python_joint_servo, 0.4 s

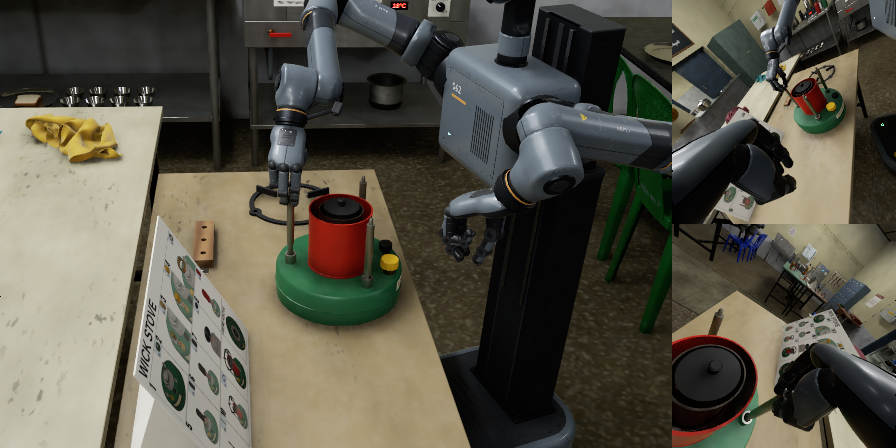R joints 106 59 -97 116 94 -36 20, 542 30 222, 2 1 -100, 50 87 2, 6, tips 17 34 123, 24 56 124, 6 57 124, -13 42 57. L joints 106 128 -92 110 137 -82 -54, 401 452 315, 1 0 -100, -51 86 -1, 10, tips 16 -34 124, 25 -60 125, 6 -59 125, -13 -40 66. Torso joints 576. Camera 1021 1336 976, -35 -79 -51, -92 38 4
right.servo_j([1.859, 1.033, -1.685, 2.026, 1.646, -0.626, 0.357])
right.gripper.move(0.006)
right.move_thumb(0.017, 0.034, 0.123)
right.move_index(0.024, 0.056, 0.124)
right.move_middle(0.006, 0.057, 0.124)
right.move_ring(-0.013, 0.042, 0.057)
left.servo_j([1.857, 2.232, -1.603, 1.916, 2.394, -1.425, -0.947])
left.gripper.move(0.010)
left.move_thumb(0.016, -0.034, 0.124)
left.move_index(0.025, -0.060, 0.125)
left.move_middle(0.006, -0.059, 0.125)
left.move_ring(-0.013, -0.040, 0.066)
torso.move(0.576)

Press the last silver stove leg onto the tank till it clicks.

right.servo_j([1.833, 1.022, -1.703, 2.031, 1.589, -0.600, 0.388])
right.gripper.move(0.000)
right.move_thumb(0.019, 0.047, 0.118)
right.move_index(0.023, 0.048, 0.122)
right.move_middle(0.006, 0.051, 0.121)
left.servo_j([1.856, 2.233, -1.605, 1.917, 2.394, -1.423, -0.949])
left.move_index(0.024, -0.060, 0.125)
left.move_middle(0.006, -0.059, 0.124)
torso.move(0.577)
